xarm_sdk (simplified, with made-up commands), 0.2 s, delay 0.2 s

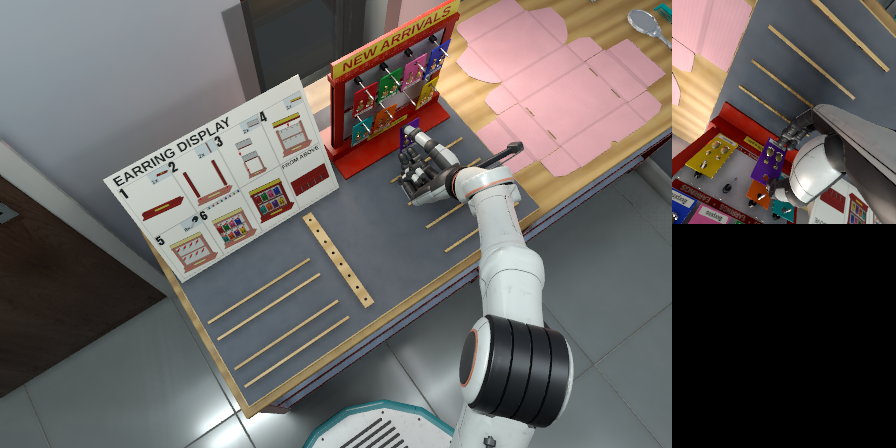R 690 -474 114, 98 0 -19, -19 0 -98, 64, tips 21 25 176, 33 108 178, 9 112 178, -15 61 79, -31 60 73. Base. Camera 309 -17 1096, 30 -20 -93, -56 -83 0
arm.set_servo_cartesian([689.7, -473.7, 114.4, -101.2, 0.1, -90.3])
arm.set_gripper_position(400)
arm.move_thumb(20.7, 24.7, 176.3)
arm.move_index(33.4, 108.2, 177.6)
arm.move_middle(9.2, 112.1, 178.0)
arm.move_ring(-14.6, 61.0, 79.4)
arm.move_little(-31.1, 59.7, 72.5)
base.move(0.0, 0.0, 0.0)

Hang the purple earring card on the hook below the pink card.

arm.set_servo_cartesian([712.4, -511.6, 115.8, -91.2, 0.1, -90.2])
arm.set_gripper_position(308)
arm.move_thumb(22.3, 37.6, 174.6)
arm.move_index(32.9, 102.7, 176.9)
arm.move_middle(9.1, 105.5, 176.7)
arm.move_ring(-14.9, 61.5, 79.0)
arm.move_little(-30.4, 59.6, 72.6)
base.move(0.0, -0.2, 0.0)
